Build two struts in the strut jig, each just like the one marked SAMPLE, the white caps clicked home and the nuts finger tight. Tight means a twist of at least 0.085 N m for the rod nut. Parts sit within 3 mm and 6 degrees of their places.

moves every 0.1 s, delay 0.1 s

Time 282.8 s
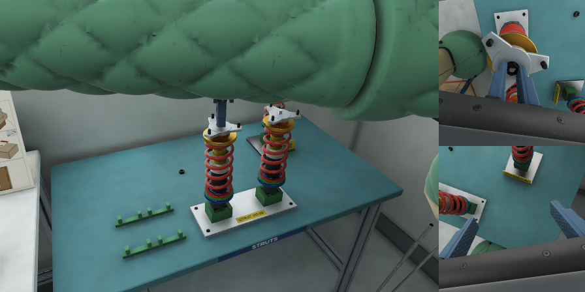C534 R599591485459587528557500582110e742506484 L503601430501600500494500600016e434518327

L501499499501542500500e501496508
L501499500501548500500
L501499500501551500500
L501499499500551500500
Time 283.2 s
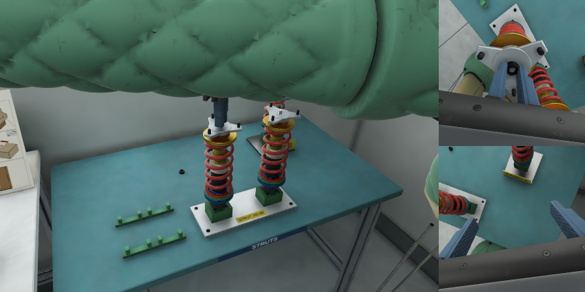C534 R599591485459587528557500582110e742506484 L503601429501600500548500588016e434517328

L502499499501553500500e501498508
L502499500501552500500
L502499500501553500500
L502499500501552500500e500499506
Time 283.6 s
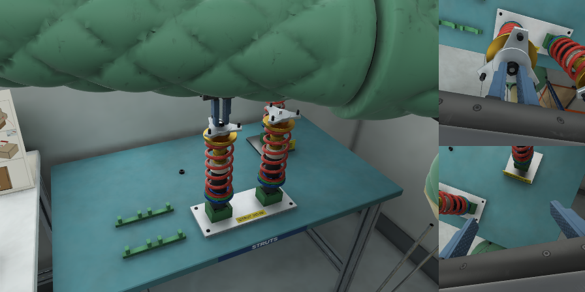C534 R599591485459587528557500582110e742506484 L503601429501600500597499523016e434517328

L502499500501552500500
L502499500500552500500
L501499500500552500500e500498507
L501499500501552500500
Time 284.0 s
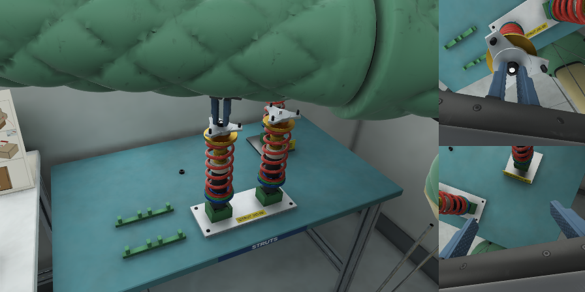C534 R599591485459587528557500582110e742506484 L503601429500600499591499458016e434517328

L502499499501553499500e500495505
L502499499501553499500
L502499499501552500500
L502499499500548500500
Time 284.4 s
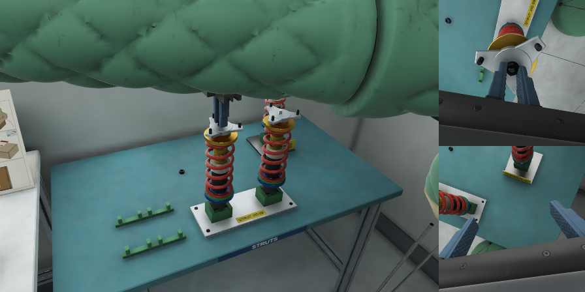C534 R599591485459587528557500582110e742506484 L503601430501600500529500404016e434516328

L502499499500535500500
L502499499500523500500
L502498499501517500500e500496505
L502498499501516500500
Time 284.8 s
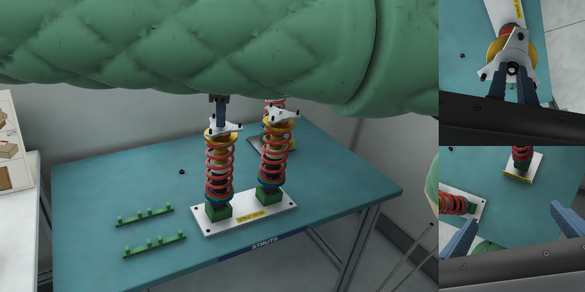C534 R599591485459587528557500582110e742506484 L503601430500600499482500402016e434516328

L501499499500516500500
L501499499500515500500
L502499499500515500500
L502499499500516500500
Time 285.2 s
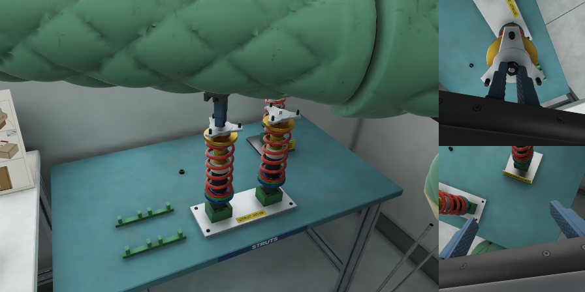C534 R599591485459587528557500582110e742506484 L503601430501600500460500408016e434516328

L502499499500516500500
L502499499500516500500
L502498499501516500500
L502498499501515500500
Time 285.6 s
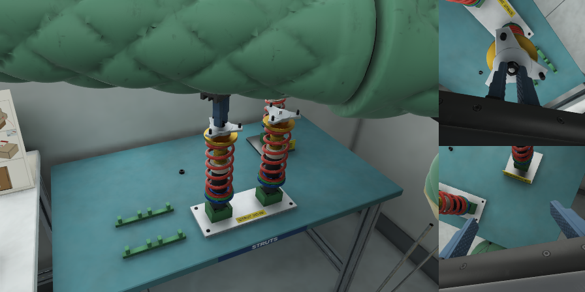C534 R599591485459587528557500582110e742506484 L503601430500600499443500418016e434516328

L502498499500511500500
L502498499500508500500e500496507
L502498499500506500500
L502498499500506500500
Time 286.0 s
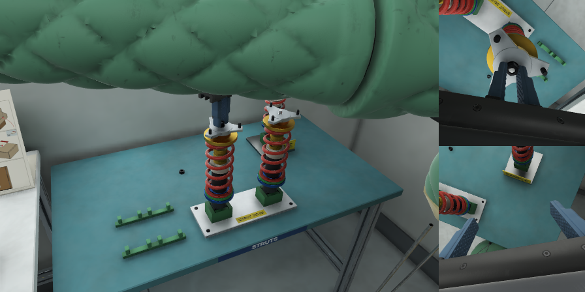C534 R599591485459587528557500582110e742506484 L503601430500600500430500428016e434516328

L501498499500499500500
hold
hold
hold
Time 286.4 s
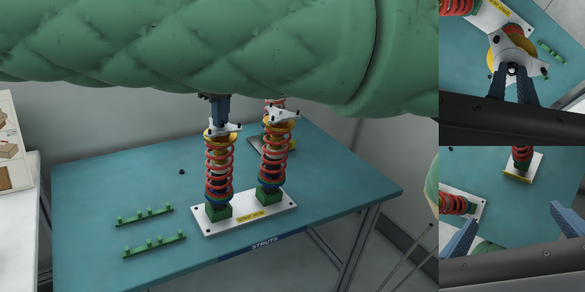C534 R599591485459587528557500582110e742506484 L503601429500600500430500429016e434515328

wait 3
L502498499500504500500
L502498499500507500500
L502498500500506500500
hold
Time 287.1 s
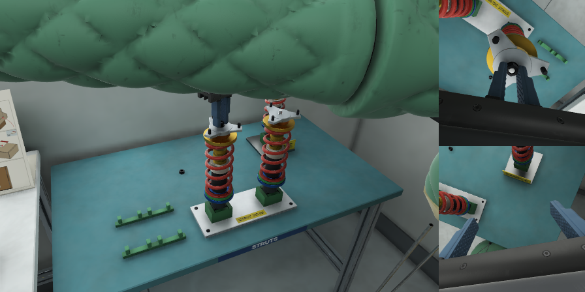C534 R599591485459587528557500582110e742506484 L503601429500600500427500432016e434515328

L502498499
hold
L502498499501502500524
hold
L502498499500501500500
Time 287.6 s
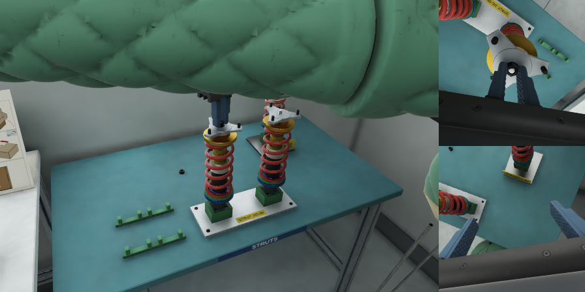C534 R599591485459587528557500582110e742506484 L503601430500600500425500434031e434516328

hold
hold
hold
L501488499
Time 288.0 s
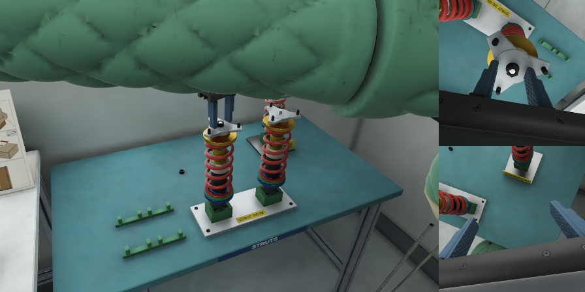C534 R599591485459587528557500582110e742506484 L503601430500600500425500434040e434515328

L500477501500499500500
L493474514500495500500
L484481528500490500500
L477493538500486500500e502490530
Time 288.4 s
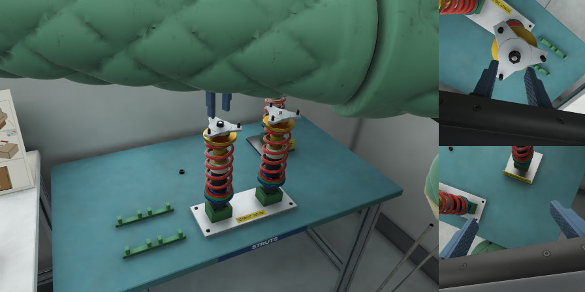C534 R600591484459587528557500582110e742506484 L501593433500600500428500430040e434514328

L474506542500484501500e503491537
L475516541500483501500e503496538
L477523538500482500500e504501539
L478530535501481500500
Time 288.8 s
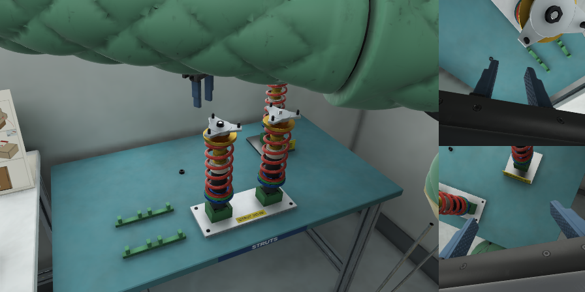C534 R599591485459587528557500582110e742506484 L490597451500600499446500416040e435511339

L480534531501482501500
L483539527501482501500
L485543526501483501500e507512538
L487545523501483501500e508512538
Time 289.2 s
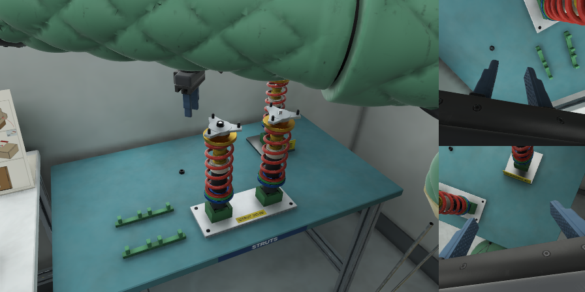C534 R599591484459587528557500582110e742506484 L482613464500600500471500404040e436514352

L488545520500484501500
L489547518500484500500
L489548517501485500500
L489547517501485501500e511521535
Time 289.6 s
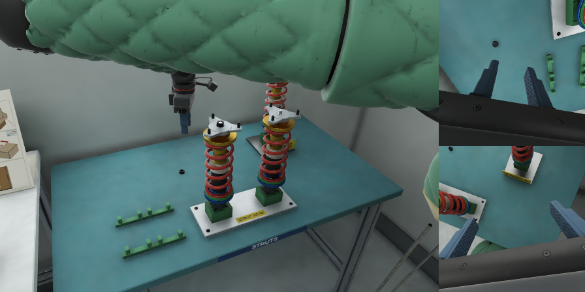C534 R599591485459587528557500582110e742506484 L476635474500600499496499400040e440523366

L489548518501484501500
L490548518501484501500
L490547515500486501500
L493542512500489500500e515527531
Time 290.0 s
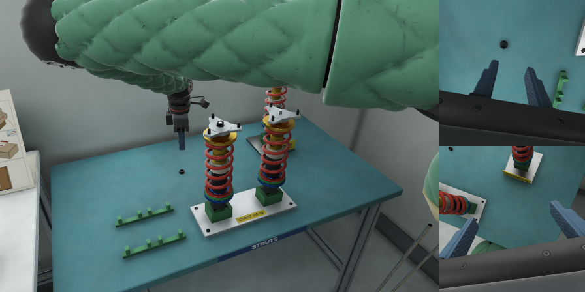C534 R599591485459587528557500582110e742506484 L472653481500600499516500401040e443529375

L495538508501492500500e514524527
L498531504
L500523500
L501511499
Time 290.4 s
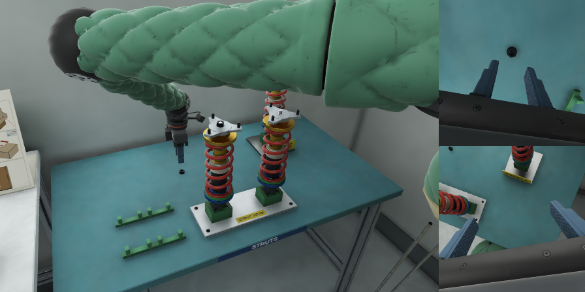C534 R599591485459587528557500582110e742506484 L469669484500600500525500403040e447538383

hold
hold
hold
L503507500500499500500
L504517501
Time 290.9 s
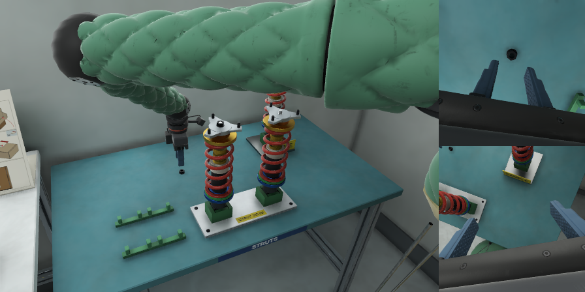C534 R599591485459587528557500582110e742506484 L469671484500600500525500403040e448540384

L504524500
L502524500500499501500e512518517
L502518499
L501509499
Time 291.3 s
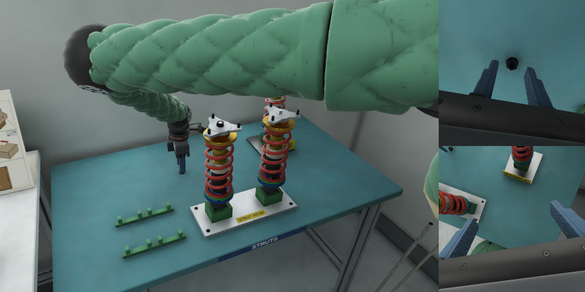C534 R599591485459587528557500582110e742506484 L470681485500600500526500403040e450545387

L500502499
hold
hold
hold
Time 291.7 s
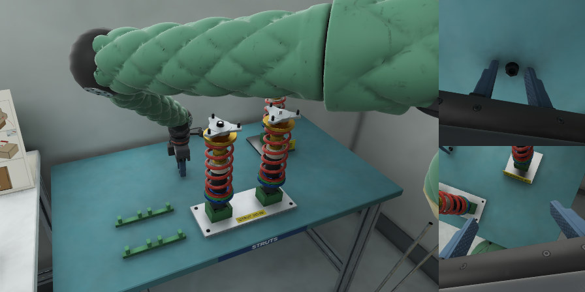C534 R599591484459587528557500582110e742506484 L470684485500600500526500404040e451547388

L501498499500500500460
hold
hold
hold
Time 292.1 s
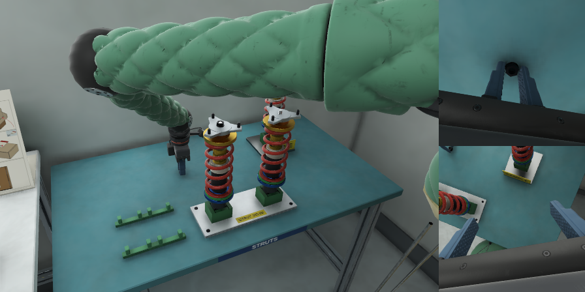C534 R599591485459587528557500582110e742506484 L470684485500600500526500404016e451547388

hold
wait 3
L502487499
L504474499500498500500
L510460498500494500500e496483499
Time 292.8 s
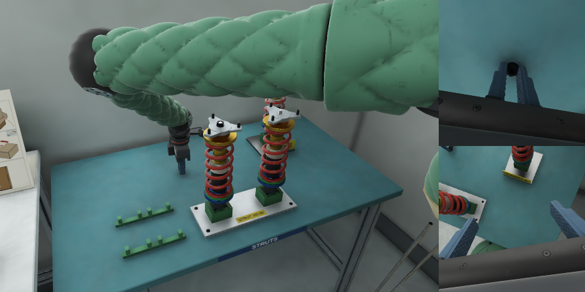C534 R599591485459587528557500582110e742506484 L470682485500600500526500404016e451546387

L518454496500489500500e495479497
L525452496500484500500e496479497
L528459494499482500500e498483499
L530460495499481500500e500484503
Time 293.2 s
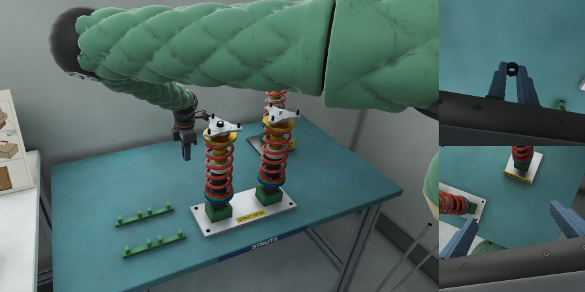C534 R599591484459587528557500582110e742506484 L476665483500600500540500408016e447536383

L530461494499481500500
L529460494500481500500
L529461494500481500500
Re497501502 L529461494500481500500e502487505
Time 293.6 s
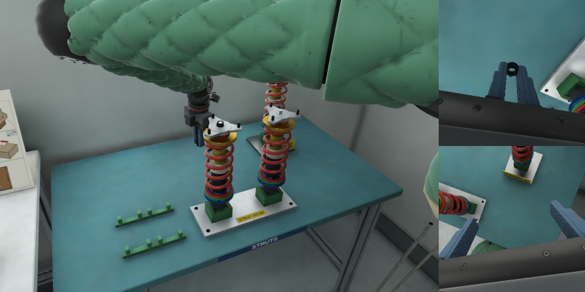C534 R599591485459587528557500582110e742506484 L488649481499600500564500423016e445529380

L530460494500481500500e502485506
L529462494499481500500e503486506
L530462494499481500500e503488507
L529460495500481500500e503488507
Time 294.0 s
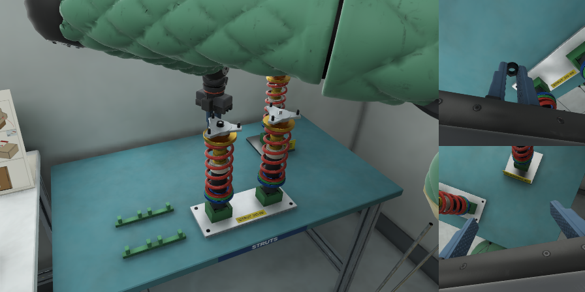C534 R599591484459587528557500582110e742506484 L500633479499600500583501444016e444522379

L529461494500481500500e504487508
L529460494500481500500e504486508
L529463493499482500500e505489510
L530460494500481500500e505487510
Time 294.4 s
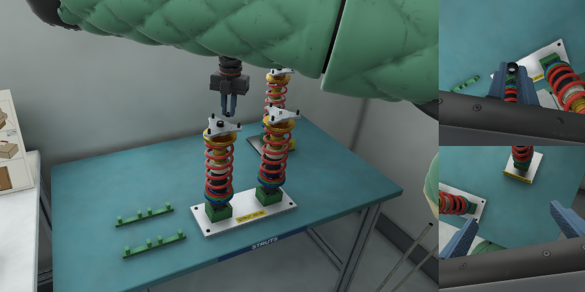C534 R600592484459587528557500582110e742506484 L512618477499600500595501468016e445515380

L530463492500481499500e507487512
L528467489500481500500
L527469487500481500500
L527471484500481500500
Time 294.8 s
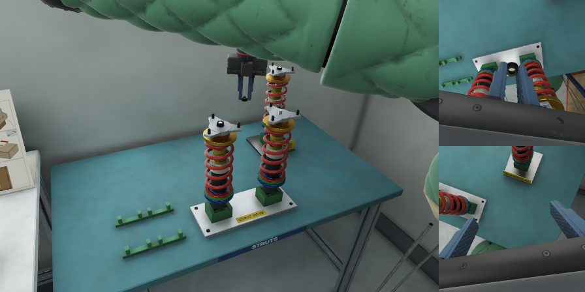C534 R600591485459587528557500582110e742506484 L524603473499600500600501496016e446509381

L526473481500481499500
L525478477499482500500e503492505
L524481474499481500500e503491504
L524485470500481500500e502491501
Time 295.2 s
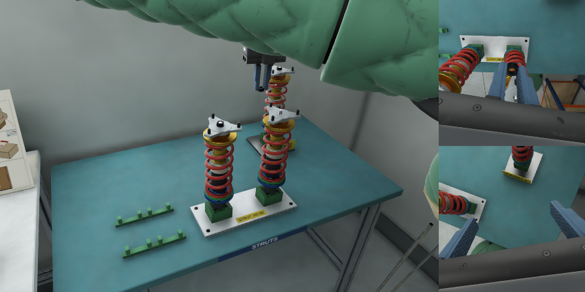C534 R600591485459587528557500582110e742506484 L534592466500600500597500523016e446505381

L522490466500481500500
L519497465500483500500
L516504468500485499500
L510509480500491499500
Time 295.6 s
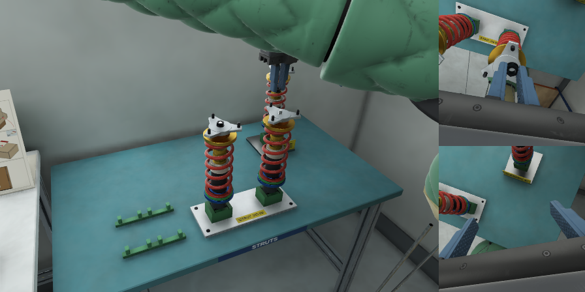C534 R600591485459587528557500582110e742506484 L543588453499600500588501548016e446502378

L504510492
L501506499
hold
hold
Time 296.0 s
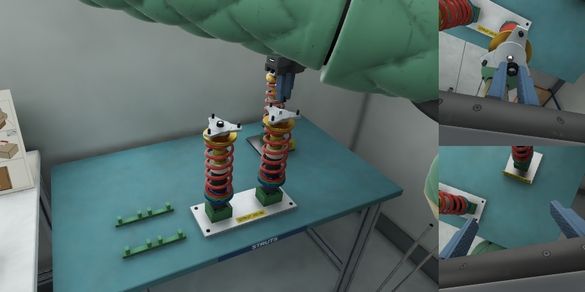C534 R599591485459587528557500582110e742506484 L545592448500600500583500555016e445505378

hold
hold
hold
L501500499
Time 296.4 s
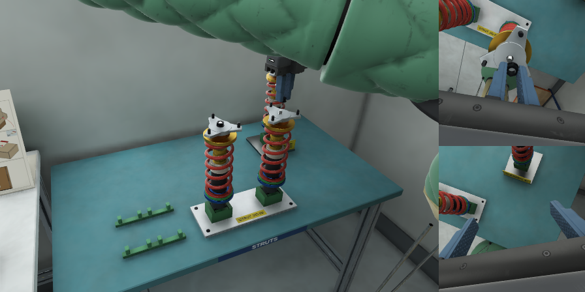C534 R600591485459587528557500582110e742506484 L545592448500600500583500555016e445505378

L501503499
L500504498
L500504498
L500504498
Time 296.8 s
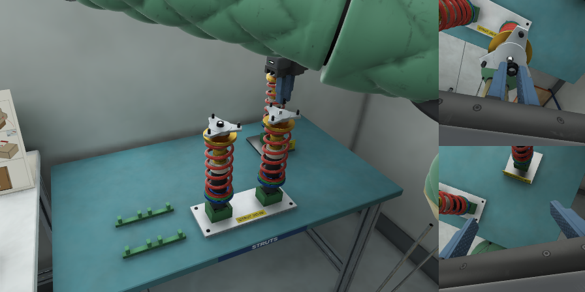C534 R600591485459587528557500582110e742506484 L545594448500600500583500555016e445505378

L500504498e503501506
L500504498
L501504499
L501504499
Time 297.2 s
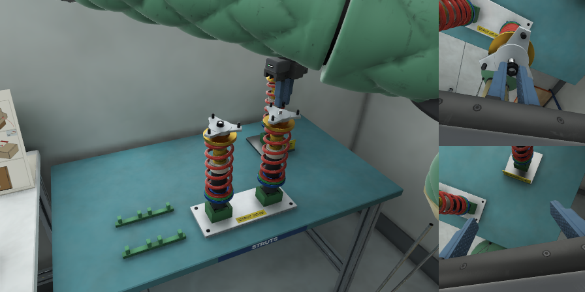C534 R600591485459587528557500582110e742506484 L545596447500600500584500555016e445506378

L500504499
L500503498
L501503498
L501503499
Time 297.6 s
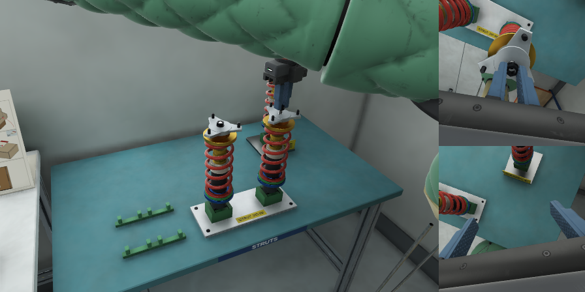C534 R600591485459587528557500582110e742506484 L545598447500600500583500555016e445507378

L501503499
L501503499
L501503499
L501499499
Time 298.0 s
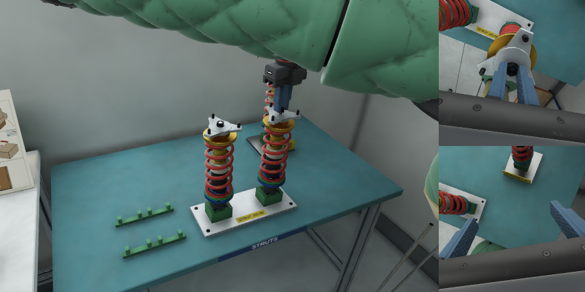C534 R600591485459587528557500582110e742506484 L545600447500600500584500555016e445508378

hold
hold
hold
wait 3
L501499499500502500500
